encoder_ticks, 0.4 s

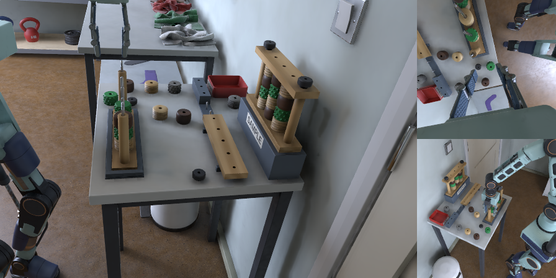R joints 1 17 37 125 -16 42 -66, 345 201 190, 0 0 -100, -92 -39 0, 54. Torso joints 417. Camera 726 -631 541, -9 82 -57, 98 19 11
2056,2242,2472,3476,1868,2525,1302,54,417

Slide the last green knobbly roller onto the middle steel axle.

1903,2367,2385,3504,1732,2390,1490,54,417
